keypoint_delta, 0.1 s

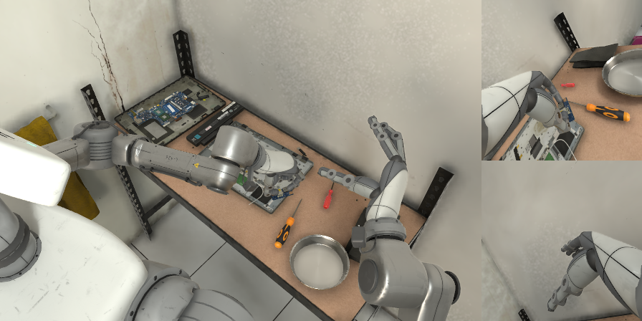R 164 555 486, -50 10 86, 77 -40 50, 104, tips 9 -10 133, 25 112 135, 7 113 135, -11 113 131. L 60 862 618, 2 100 1, -94 2 -33, 10, tips 17 -34 123, 18 -73 123, 7 -49 68, -11 -47 60. Camera 951, -4 77 64, 100 5 0

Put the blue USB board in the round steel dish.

R500500500500500500500500500 L524498452510500504492501493t501489496i501510496m500500501r500500501
